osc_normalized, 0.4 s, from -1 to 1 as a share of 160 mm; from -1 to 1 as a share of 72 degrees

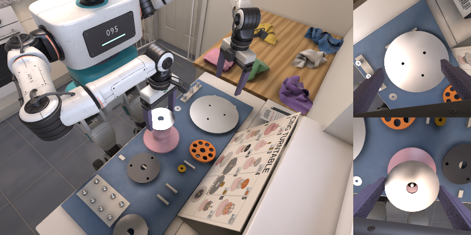R 404 -39 149, 0 -1 -100, 0 -100 1, 103. L 501 252 186, 0 0 -100, 94 -34 0, 112. Base. Camera 735 -376 746, -38 49 -78, 76 65 4

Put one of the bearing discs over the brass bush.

[0.000, 0.001, -0.112, 0.000, 0.000, 0.000, -0.43, 0.000, 0.000, 0.000, 0.000, 0.000, 0.000, -0.75, 0.000, 0.000, 0.000]
